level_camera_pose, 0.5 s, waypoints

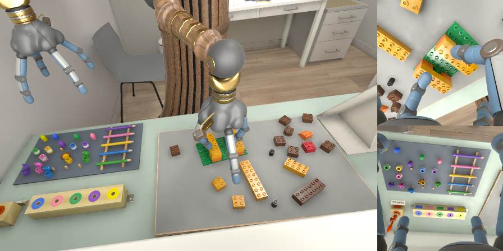R -439 326 568, 0 100 0, 83 0 -56, 195, tips 0 -110 179, 109 0 179, 0 109 179, -109 0 179. L 60 498 411, 0 100 0, -99 0 -17, 53, tips 0 37 178, 140 0 162, 0 -36 179, -137 0 165. Base. Camera 595, -6 71 70, 100 9 0
R390581392500600500583500444195t500500500i500500500m500500500r500500500 L515624353500600500401500483053t500500500i500500500m500500500r500500500 B500500500

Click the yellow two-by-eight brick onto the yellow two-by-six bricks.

L536631331500600500400500505054t500500499i506500495m500499500r491500492
